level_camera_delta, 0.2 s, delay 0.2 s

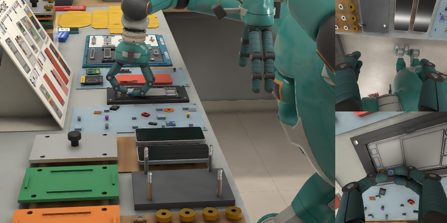R -94 518 1380, -8 100 0, 99 8 -8, 12, tips 0 -15 130, 12 15 131, -12 13 130. L 163 327 1000, 0 100 0, -11 0 99, 126, tips 0 75 145, 12 -74 147, -12 -74 147. Base. Camera 526, 0 38 93, 100 -1 0

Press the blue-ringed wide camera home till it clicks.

R501496500500500494501t500499500i500499499m500501500 B500500500
